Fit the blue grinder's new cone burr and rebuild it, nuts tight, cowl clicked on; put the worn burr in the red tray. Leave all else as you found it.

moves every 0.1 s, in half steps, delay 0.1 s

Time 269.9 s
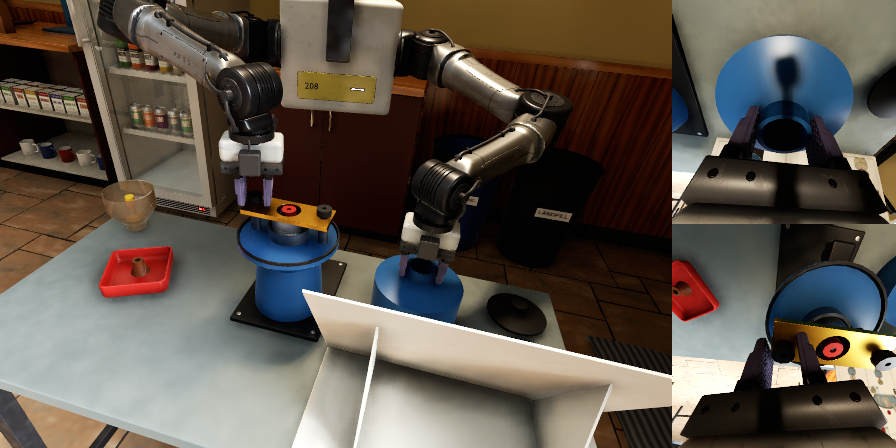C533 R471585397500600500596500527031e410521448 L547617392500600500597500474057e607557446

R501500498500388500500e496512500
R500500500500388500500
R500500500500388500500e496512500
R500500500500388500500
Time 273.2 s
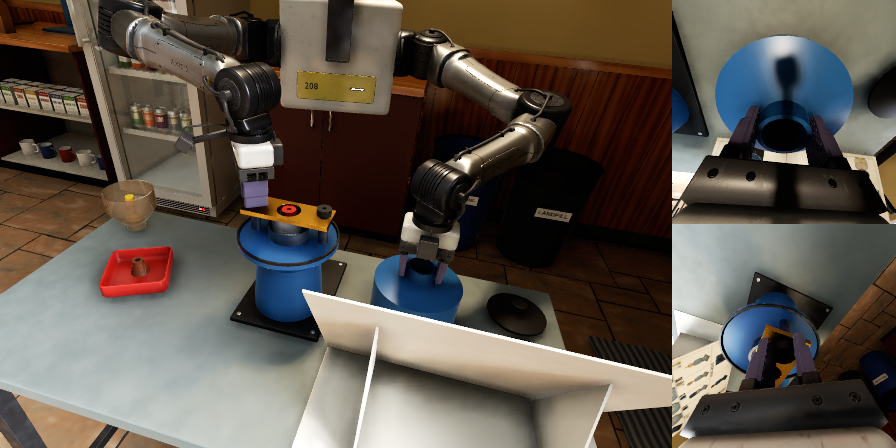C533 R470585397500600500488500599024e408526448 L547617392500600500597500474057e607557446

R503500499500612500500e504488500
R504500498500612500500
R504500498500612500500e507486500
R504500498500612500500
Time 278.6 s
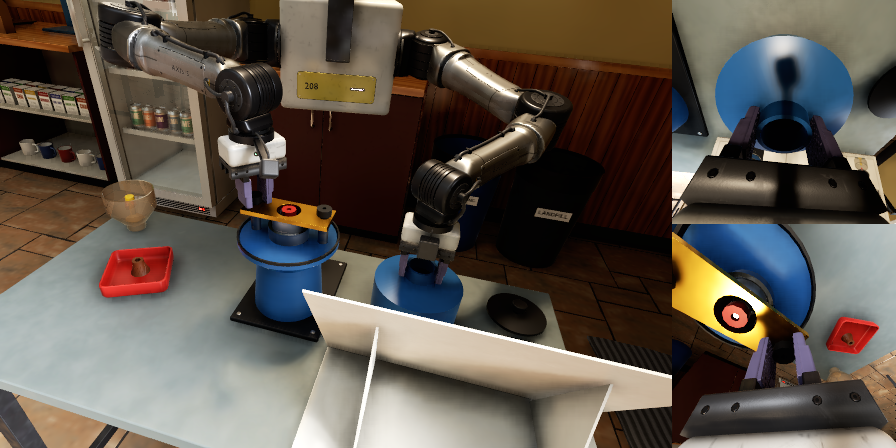C533 R471585396500600500413500451024e408531448 L547617392500600500597500474057e607557446

R502502501500586500500e499494502
R502502501500602500500
R502502501500610500500e502488501
R502502501500610500500
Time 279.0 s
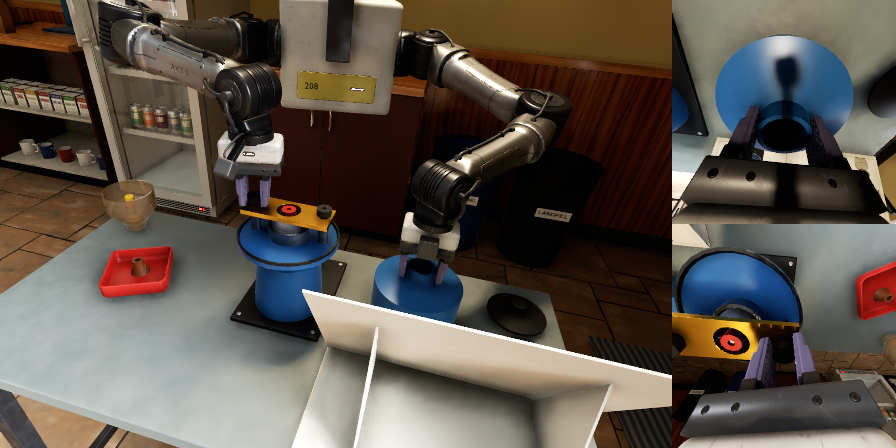C533 R470585396500600500402500520024e408529448 L547617392500600500597500474057e607557446

R503502499500610500500
R503502499500612500500e501486503
R503502499500612500500
R503502499500612500500
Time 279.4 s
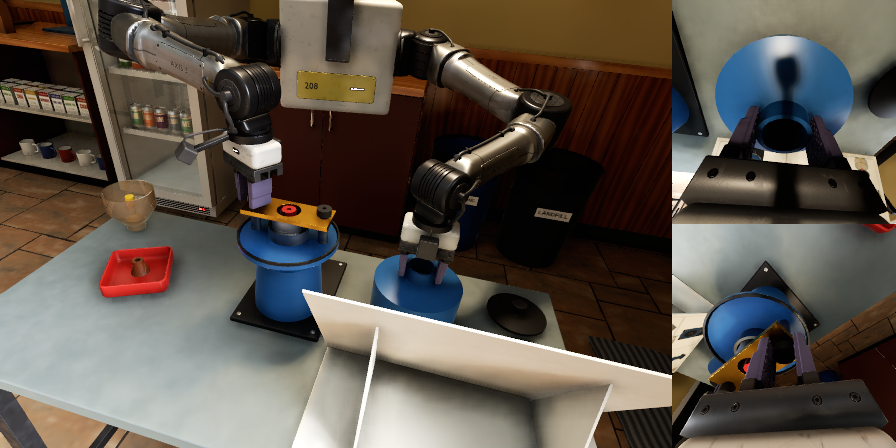C533 R470585397500600500449500586024e408527448 L547617392500600500597500474057e607557446

R503502499500612500500e504488500
R503502499500612500500
R504502498500610500500
R504502498500612500500e508490498
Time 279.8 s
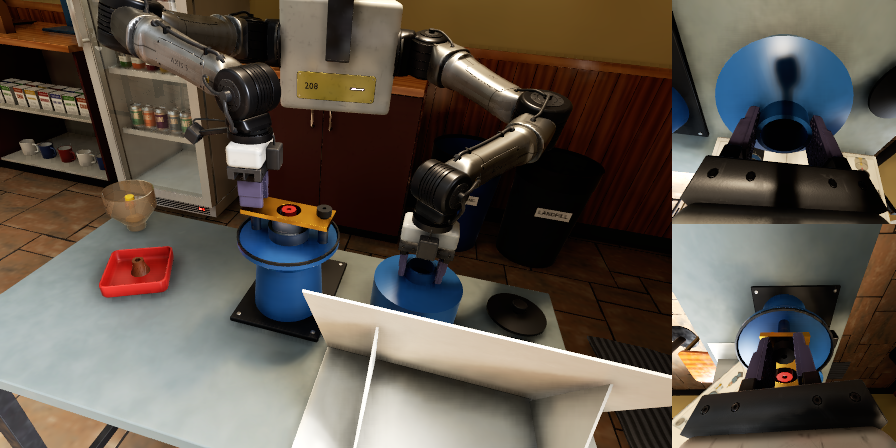C533 R470585397500600500529500596024e408525448 L547617392500600500597500474057e607557446

R504502498500612500500
R504502498500612500500e507486500
R504502498500612500500
R504502498500612500500
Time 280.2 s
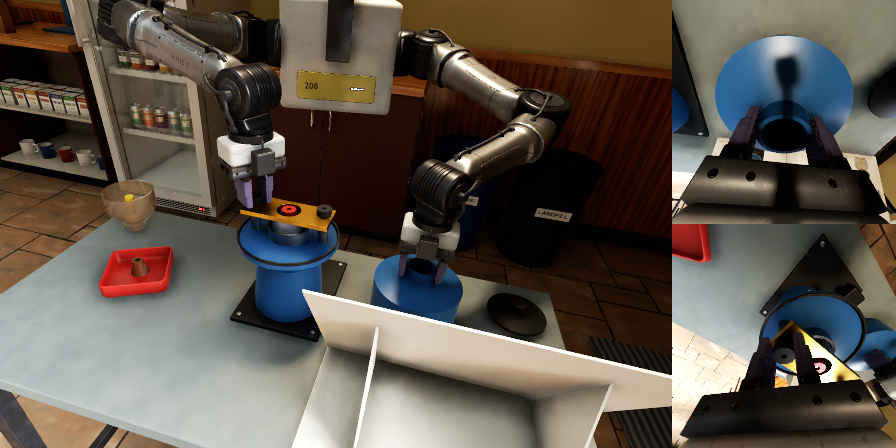C533 R470585397500600500590500543024e409522448 L547617392500600500597500474057e607557446

R502502497500612500500e510486499
R502502497500612500500
R502502497500612500500e512482500
R502502497500612500500
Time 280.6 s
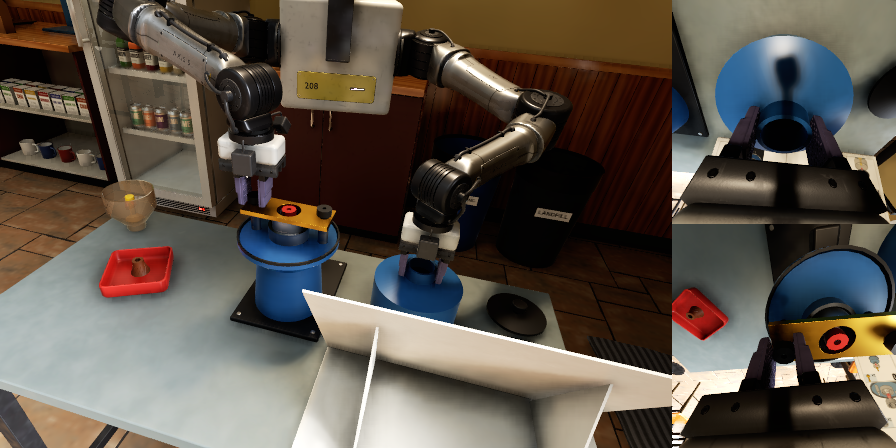C533 R471585397500600500592500462024e411519449 L547617392500600500597500474057e607557446

R502502497500612500500
R502502497500612500500e512484500
R501502498500612500500
R501502498500608500510e513480501
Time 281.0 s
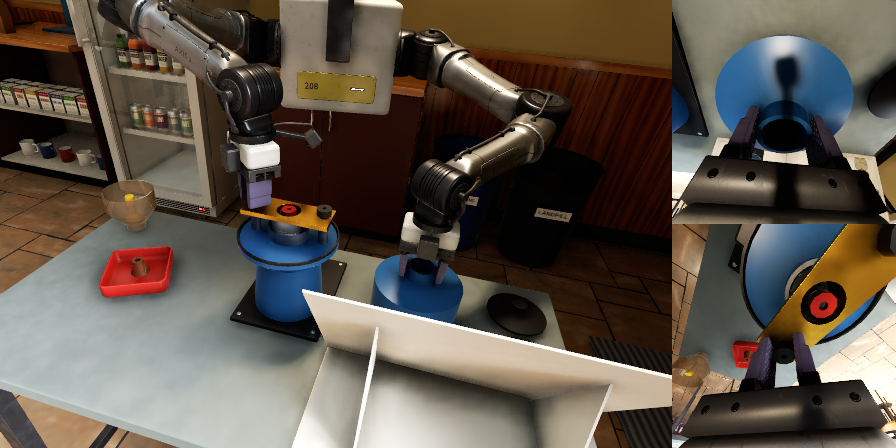C533 R471585397500600500534500406024e413515449 L547617392500600500597500474057e607557446

R501502498500594500507
R501502498500572500500
R501502498500540500500
R500500500500510500500
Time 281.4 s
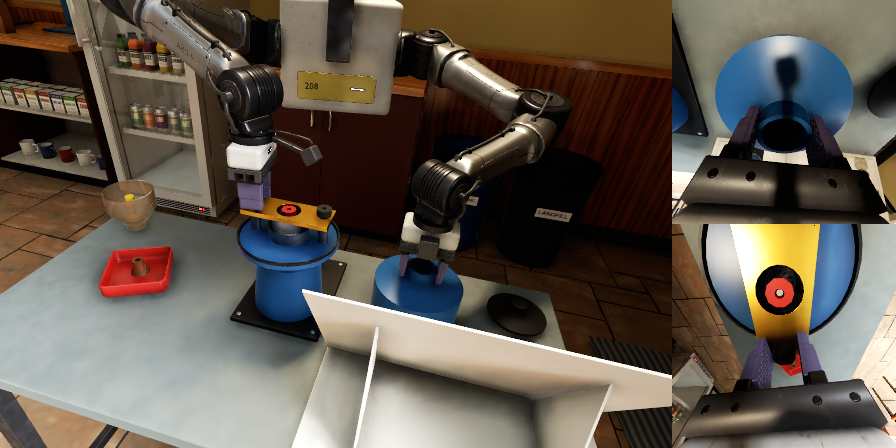C533 R471585396500600500481500402034e414513449 L548617392500600500597500474057e607557446

R500500500500474500500
R500500500500444500500e496506500
R498500499500416500500
R498498499500398500500
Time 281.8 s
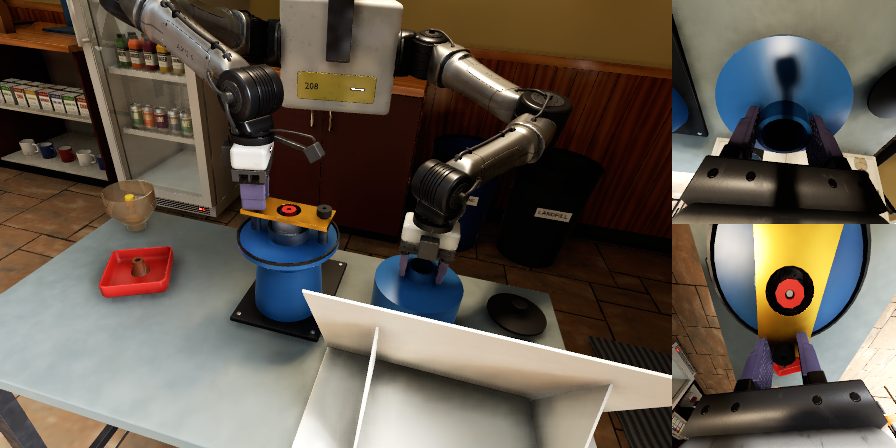C533 R471585396500600500518500402031e413514449 L548617392500600500597500474057e607557446

R500500500500390500500e492516498
R500500500500388500500
R501500498500388500500
R500502500500388500500e494514499
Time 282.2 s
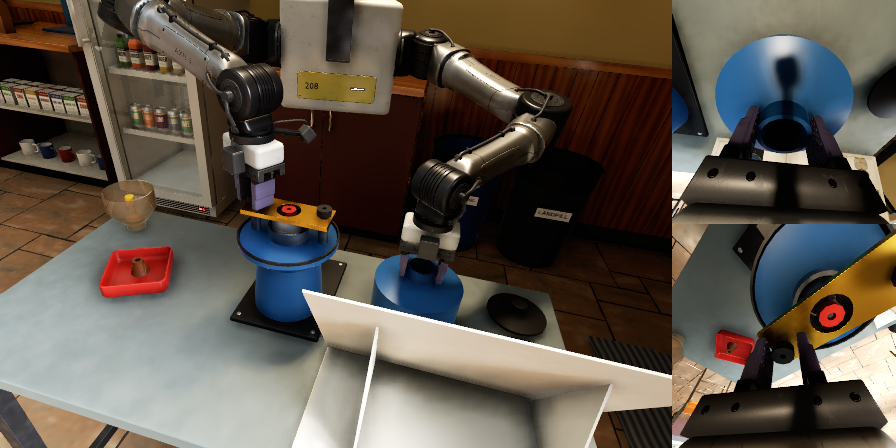C533 R471585396500600500585500447031e411519448 L547617392500600500597500474057e607557446

R500500500500388500500
R500498500500388500500
R500500500500390500500e494516499
R500500500500390500500
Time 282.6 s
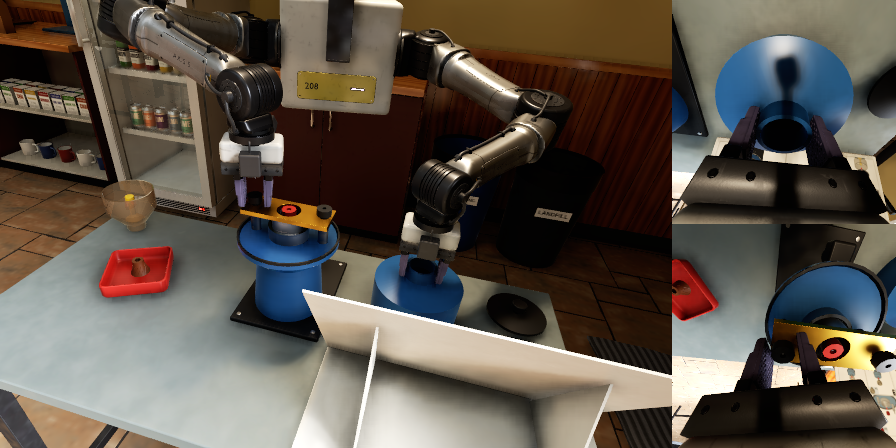C533 R471585396500600500596500527031e410522448 L547617392500600500597500474057e607557446

R500500500500388500500e497512498
R500502500500388500500
R500500500500388500500
R500500500500388500500e498510499
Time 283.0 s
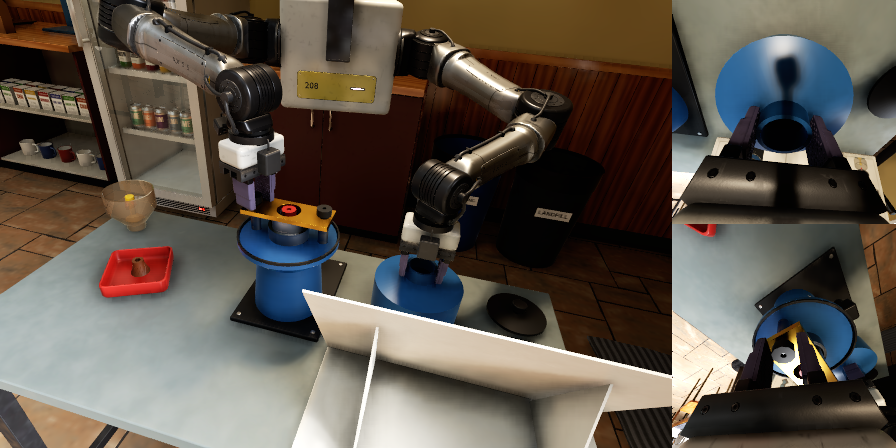C533 R471585397501600500545500589031e409525448 L547617392500600500597500474057e607557446

R500500500499388502500
R501500498499390502500
R500500500500388500500e498510499
R500500500500388500500
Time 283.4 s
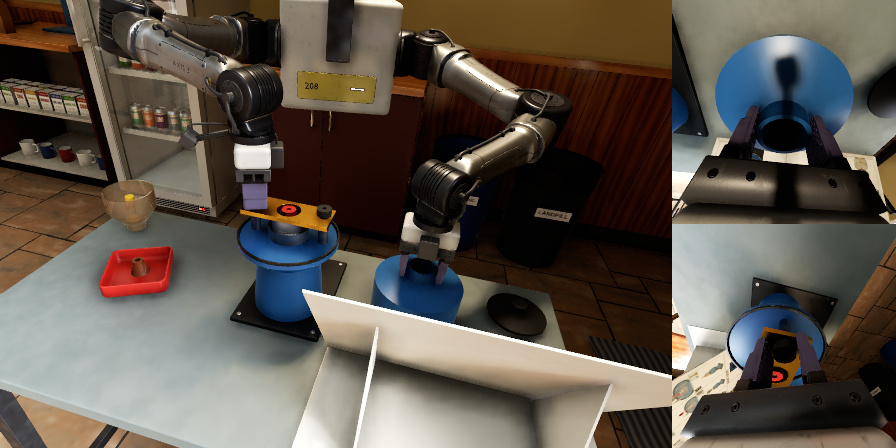C533 R471585396500600500464500593031e408527448 L548617392500600500597500474057e607557446

R500500500500388500500e498508499
R500502500500390500500
R500500500500390500500e497506501
R500500500500388500500
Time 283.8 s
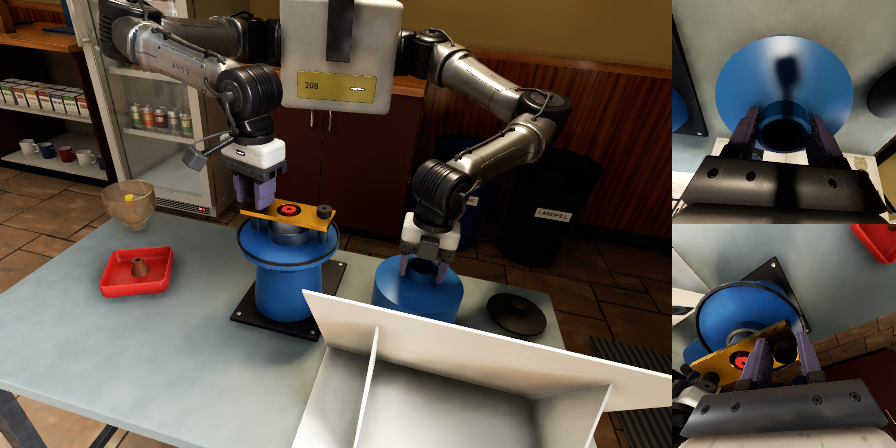C533 R471585396500600500407500536031e408529448 L548617392500600500597500474057e607557446

R500500500500388500500
R500500500500392500482e497506501
R500500500500408500500
R500498500500428500500
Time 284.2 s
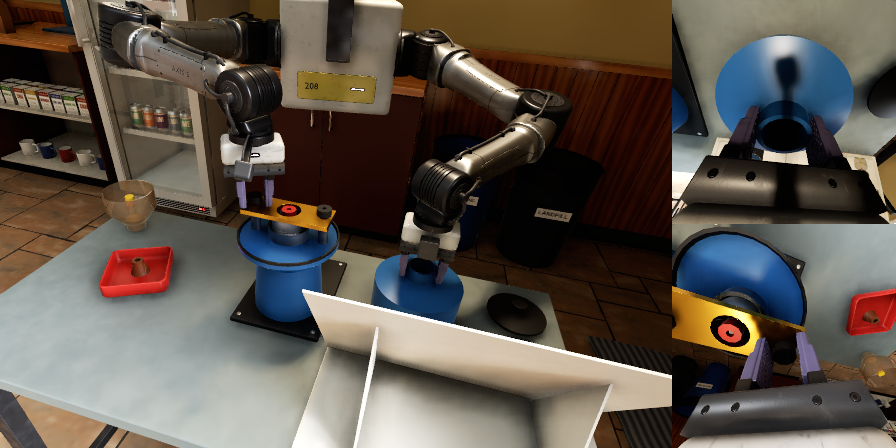C533 R471585397500600500408500460031e408531448 L547617392500600500597500474057e607557446

R500500500500460500500
R502500501500486500500
hold
R502500501500500500500
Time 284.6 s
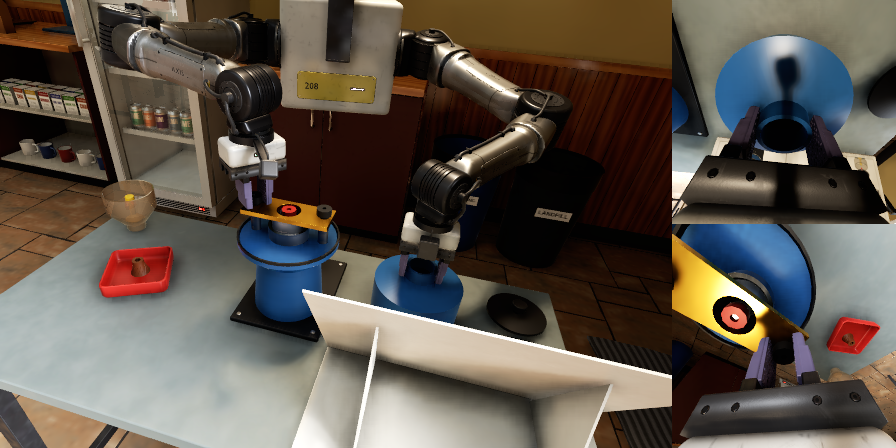C533 R471585396500600500417500445024e407532448 L547617392500600500597500474057e607557446

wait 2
R502500501500526500500
R502500501500558500500e502488501
R502500501500584500500
R502500501500602500500
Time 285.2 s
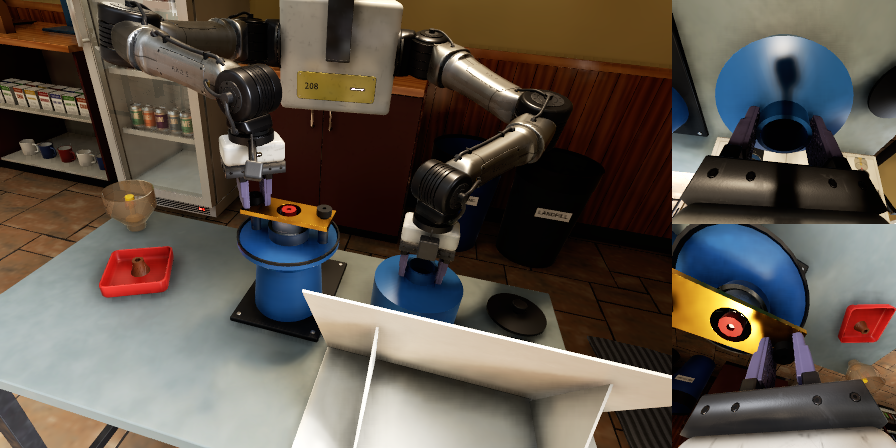C533 R471585396500600500402500479024e408530448 L547617392500600500597500474057e607557446

R502500501500610500500e503492499
R503500499500612500500
R503500499500612500500e504486500
R503500499500612500500
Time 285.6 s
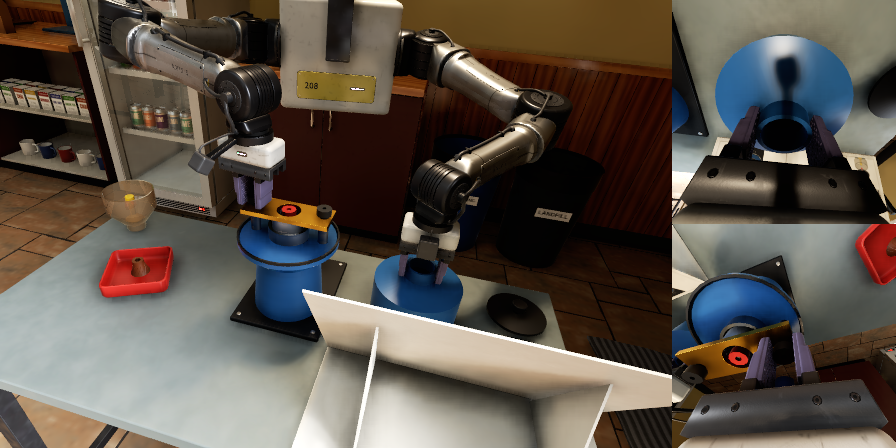C533 R470585396500600500418500557024e408528448 L547617392500600500597500474057e607557446

R503500499500612500500
R503500499500612500500e502492501
R503500499500612500500
R503500499500608500500e504486500
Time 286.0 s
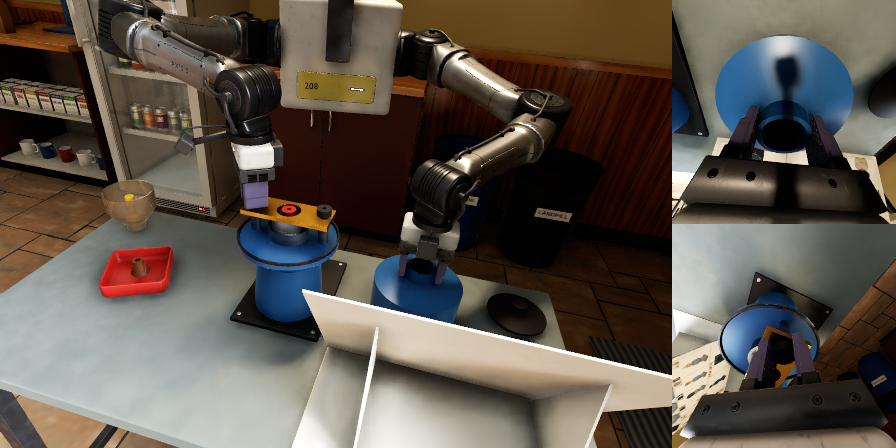C533 R470585397500600500486500599024e408527448 L547617392500600500597500474057e607557446

R503500499500582500500
R501500498500554500500
R501500498500540500500
R501500498500538500500
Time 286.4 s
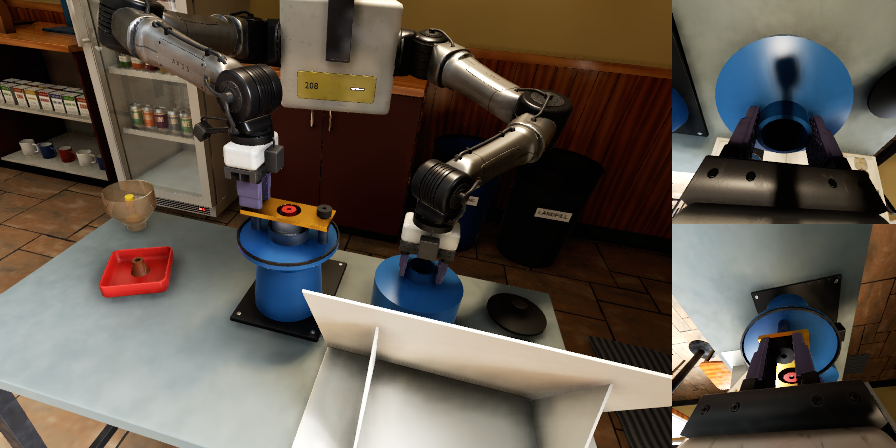C533 R471585397500600500533500594023e409525448 L547617392500600500597500474057e607557446

R501500498500538500500
R501500498500542500500e504490500
R501500498500568500500
R501500498500596500500
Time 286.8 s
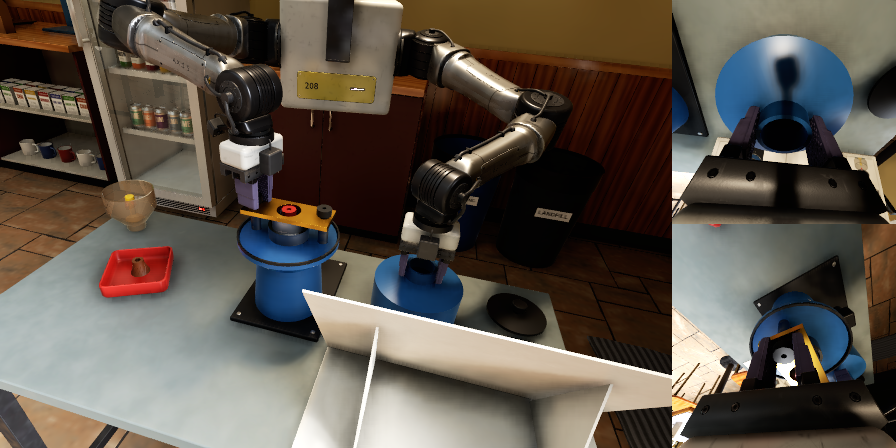C533 R471585397500600500564500576023e409524448 L547617392500600500597500474057e607557446

R501500498500610500500e503486502
R501500498500606500500
R503500499500576500500
R503500499500544500500
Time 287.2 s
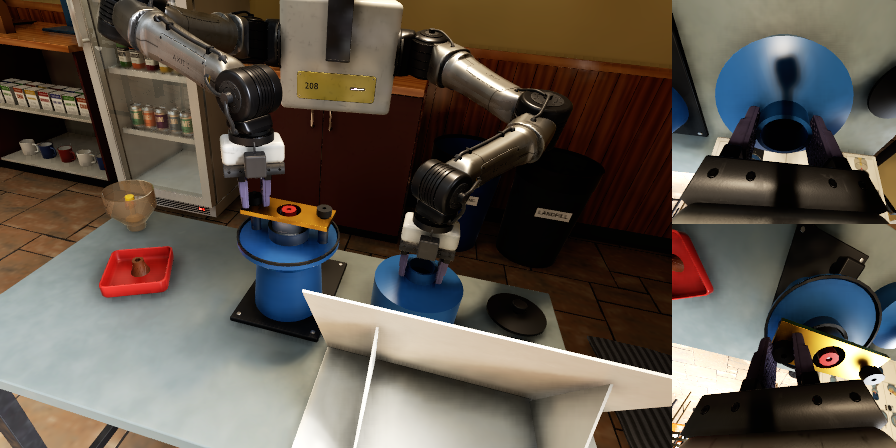C533 R471585396500600500599500517023e410522448 L547617392500600500597500474057e607557446

R503500499500528500500
R503500499500524500500
R503500499500524500500e503490502
R503500499500524500500
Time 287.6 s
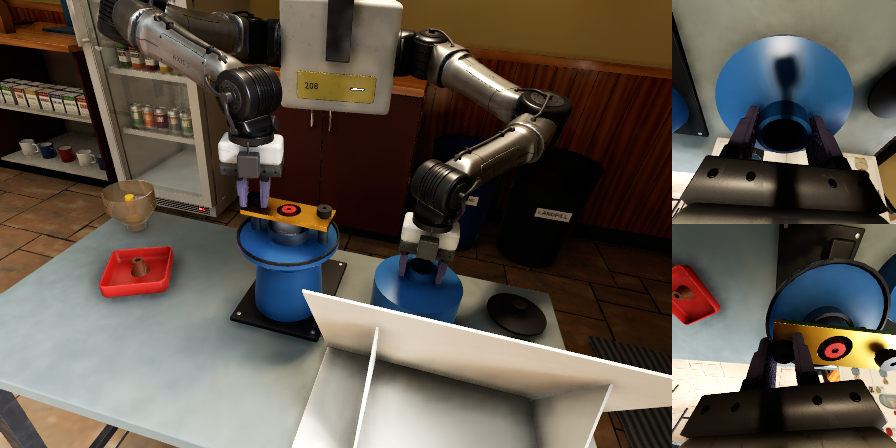C533 R470585396500600500600500499023e410521448 L547617392500600500597500474057e607557446

R503500499500520500500
R503500499500516500500
R503500499500514500500
R501500498500496500500
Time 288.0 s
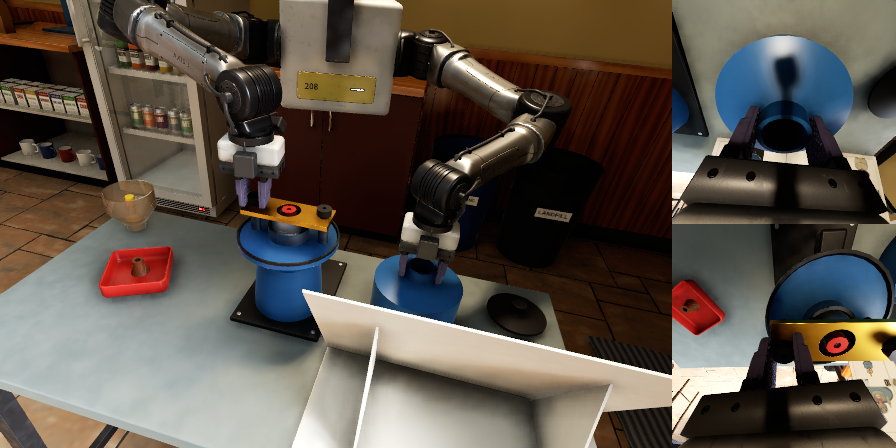C533 R470585396500600500599500487023e411520448 L547617392500600500597500474057e607557446

hold
hold
hold
hold
R503500499500512500500
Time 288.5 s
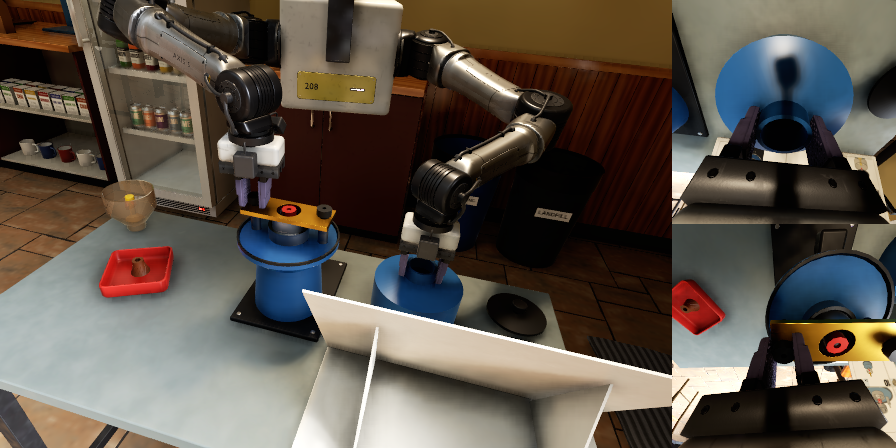C533 R470585396500600500599500490023e410521448 L547617392500600500597500474057e607557446

R503500499500526500500
R503500499500524500500
hold
hold
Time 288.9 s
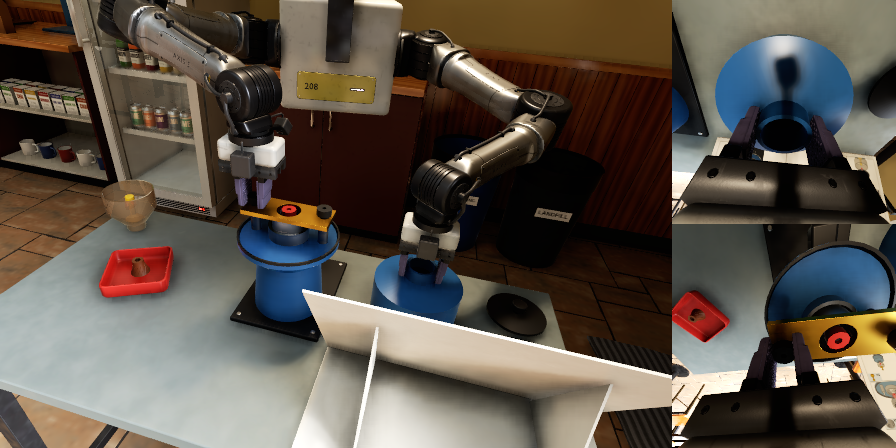C533 R470585396500600500598500478023e411520448 L547617392500600500597500474057e607557446

R503500499500504500510
R503500499500502500509
hold
hold
R500500500500502500500
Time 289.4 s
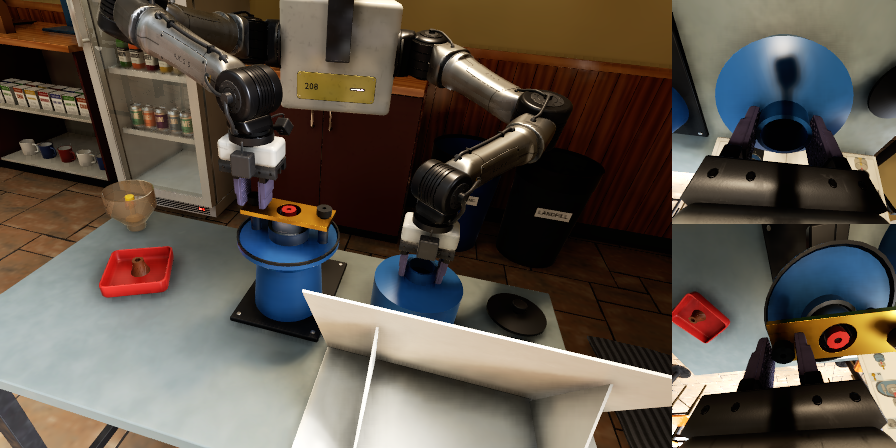C533 R471585396500600500597500477032e411520448 L547617392500600500597500474057e607557446

hold
R498496499 L500496500
R500478500 L500476500
R499458502 L498448499
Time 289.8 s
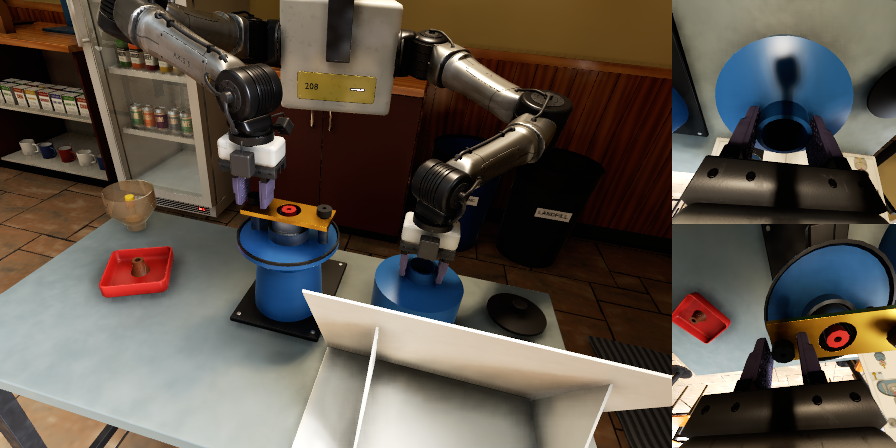C533 R471583397500600501597500477032e411520449 L547615392500600500597500474057e608556446

R491452504500498500500e491474511 L494416499
R476460509500496500500e478476517 L489392498
R446482524500490500500e450484529 L482382499
R417502539500486500497e421498544 L475380499
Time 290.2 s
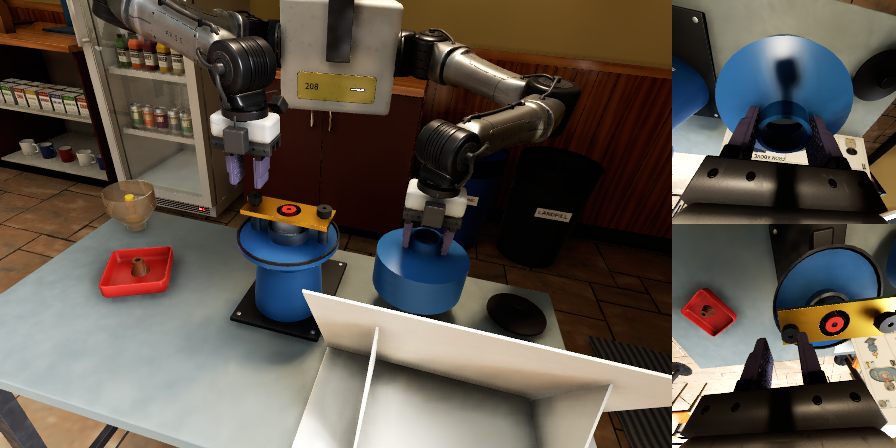C533 R465576399500600500598500480032e405515453 L546594392500600500597500474057e608546445

R399518549500480500500e408510553 L464384502
R393526551500476500500e409514560 L457388502
R394530549500470500500 L449388500
R397534548502466501500 L443392499500502500500
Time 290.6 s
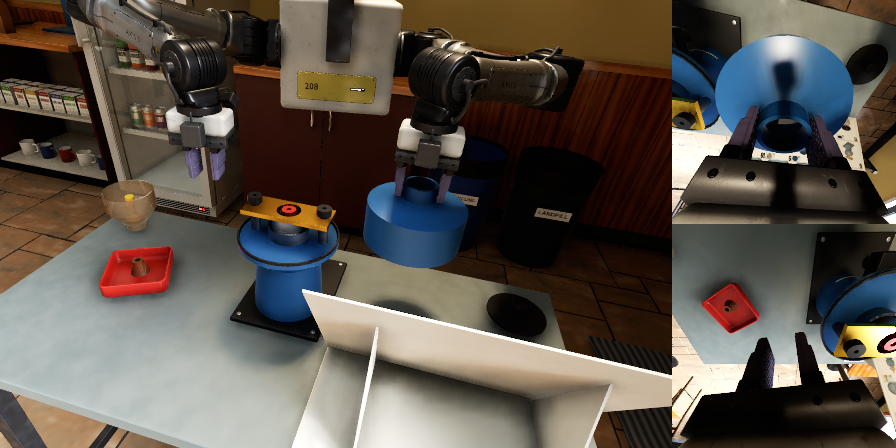C533 R443581410500600499600500498029e385518466 L536569392500600500597500474057e600534441

R396538550502460501500 L436398499e441440486
R394538549500458500500 L428404500
R394538549500456500500 L420410502e420436490
R396540550500456500500e441530581 L411418501e411430497
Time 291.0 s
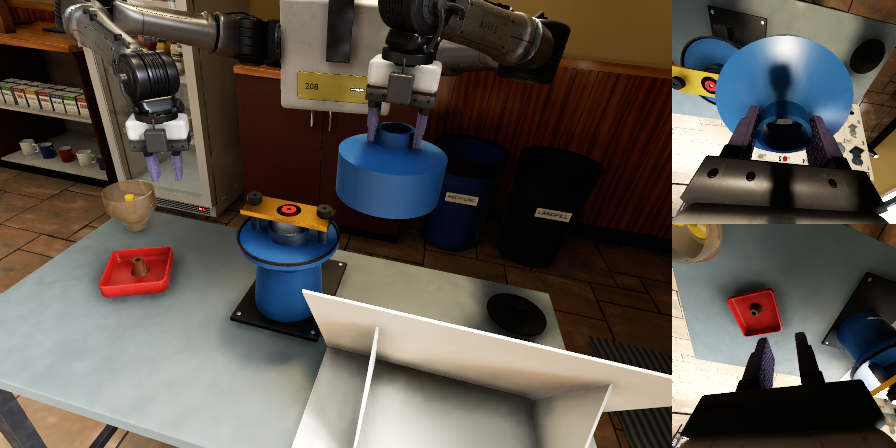C533 R420589421500600500596500529029e369526482 L521548392500600501596500473057e585521439

R397540548500460500500 L402430500e402442498
R397540548500464500500 L395448501e394464498
R397542548502468501500 L392482502e394486498
R399542549502472501500 L397514502e402502500
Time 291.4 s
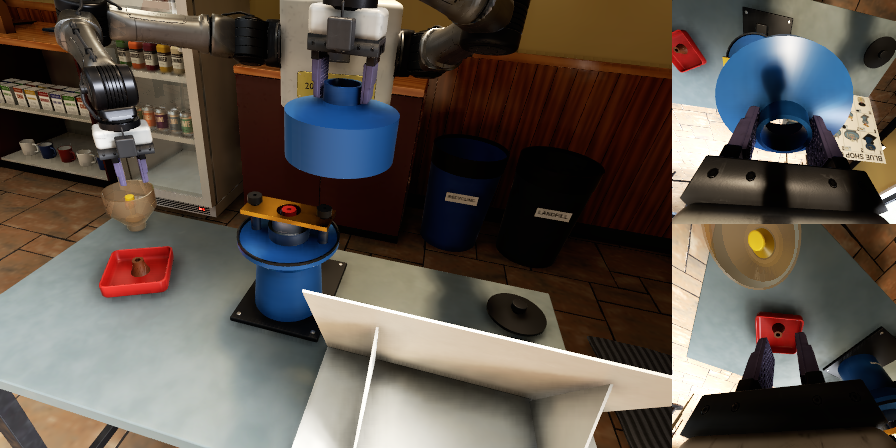C533 R398598432501600500584499554029e359533501 L499537392500600501596500473057e563512438

R406538545500478500500 L418554501e432524497
R419536538500484500500 L446580501
R442526528499490502500 L472578500500502500500
R462518517499494502500 L489560498
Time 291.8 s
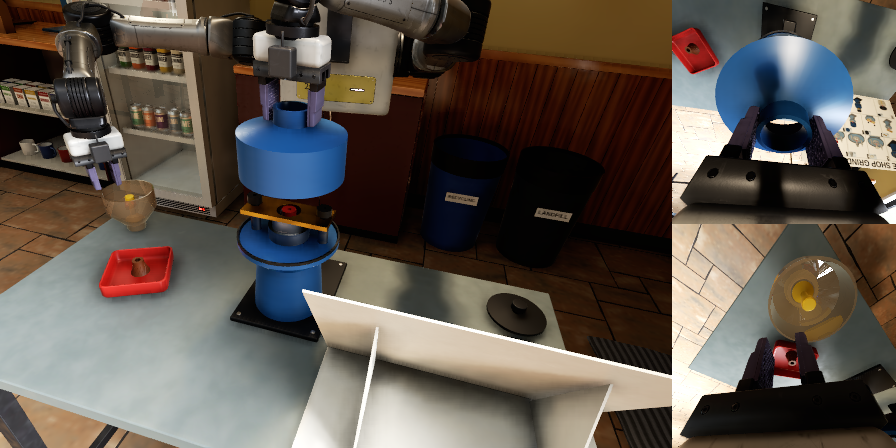C533 R380605440500600500576500565029e354539515 L486551393500600500596500473057e553520437

R479510508 L498536499
R489504503 L501520498
hold
R500500500 L500500500
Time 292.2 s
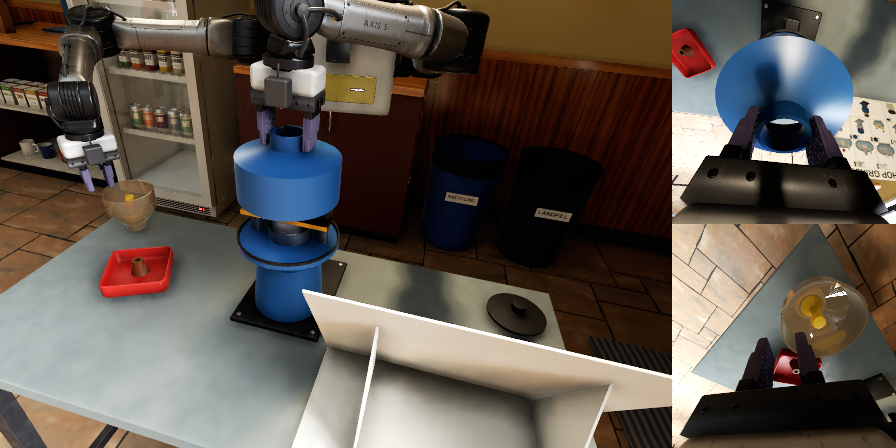C533 R377606441500600500576500565029e354540517 L485557393500600500596500473057e553523436

R500500500
hold
R500502500 L500500500
R500516500 L505508499501500505500
R500532500 L511514497503500511500
R502546501 L514516496503500511500
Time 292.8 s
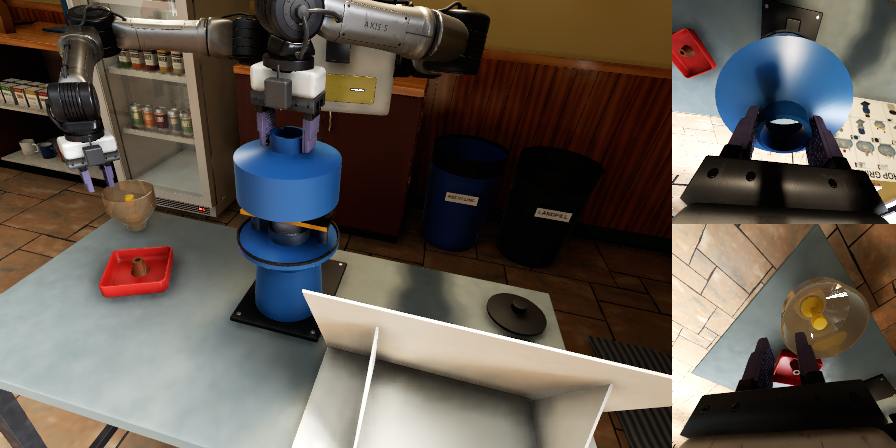C533 R377609442500600500576500565029e354540516 L486558392497600501596503473057e556524436

R503552499 L511514497502500508500
R500544500 L508510498501500505500
R498530499 L504506498
R498520499 L501510498501500503500
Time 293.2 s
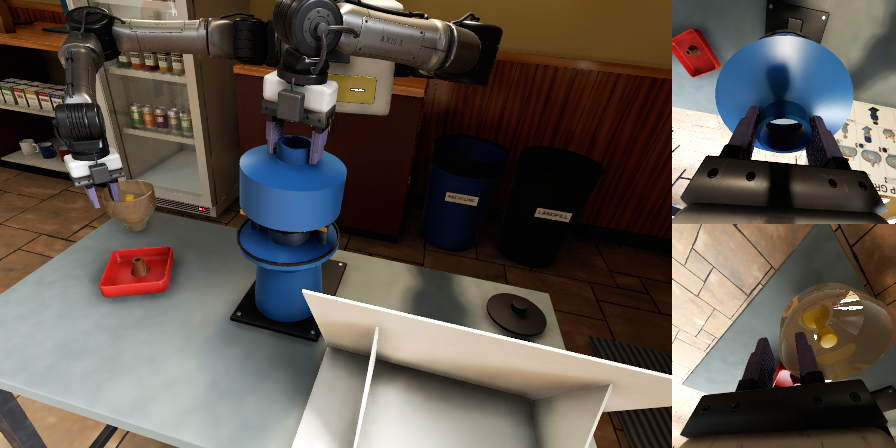C533 R377619442500600500576500565029e354542513 L488561392492600502596509473057e560527435

R500512500500498500471 L500516500
R500506500 L499512502500500500500
R500500500500500500500 L495506501
L490504501
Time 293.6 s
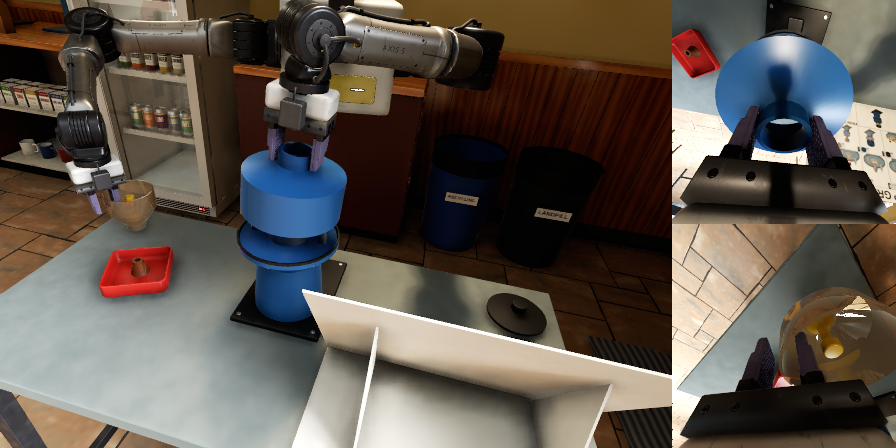C533 R377621442500600500575500566026e355542513 L488563392491600503596509473057e560529435

L490502501
L492502502499500497500
L491502504498500496500
L489502503499500495500
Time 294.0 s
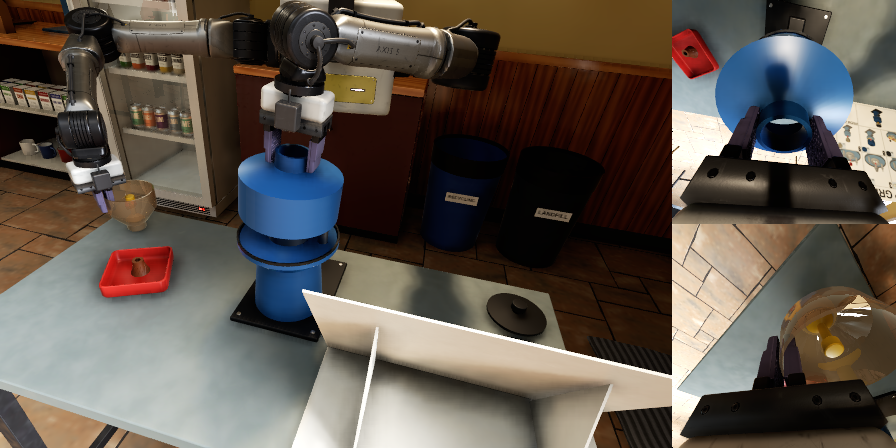C533 R377621441500600500575500566005e355542513 L487564392494600502596507473057e558528435

L489500503499500495500
L492500502499500497500e487488502
L492500502499500497500e494492503
L494502503e491496499
